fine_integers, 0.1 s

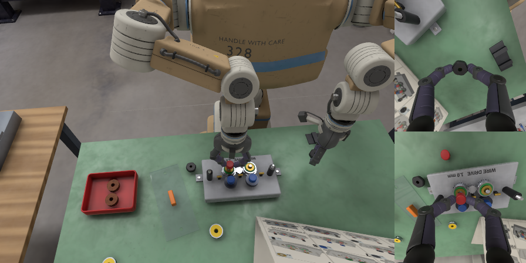R 373 -93 88, 0 0 -100, 8 100 0, 16, tips 0 -15 145, 0 17 146. L 341 153 88, 0 0 -100, -88 48 0, 25, tips 0 21 146, 0 -21 147. Base. Camera 702 -147 731, -56 -5 -82, -3 100 -5
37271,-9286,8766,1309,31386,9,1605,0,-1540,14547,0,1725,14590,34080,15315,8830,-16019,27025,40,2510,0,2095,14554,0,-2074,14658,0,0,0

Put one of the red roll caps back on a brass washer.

37207,-9322,8293,1307,31390,10,139,0,-245,14012,0,-279,13744,34075,15311,8841,-16016,27025,42,1021,0,542,14011,0,234,13756,13,4,0
